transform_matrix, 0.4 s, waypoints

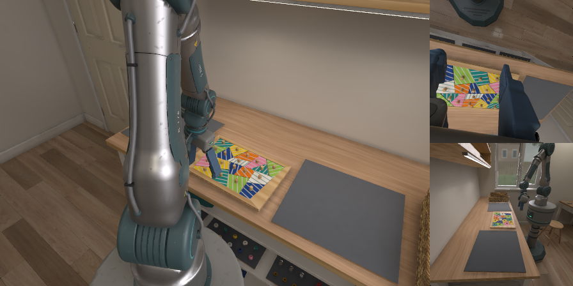R 375 121 1006, 4 16 -99, 23 96 16, 90. Base. Camera -176 -191 1580, 72 30 -62, 38 -92 -1
matrix: -0.972 0.231 0.043 0.375 0.235 0.959 0.159 0.121 -0.004 0.164 -0.986 1.006; gripper: 0.090
base: 0.000 0.000 0.000

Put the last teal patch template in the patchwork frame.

done
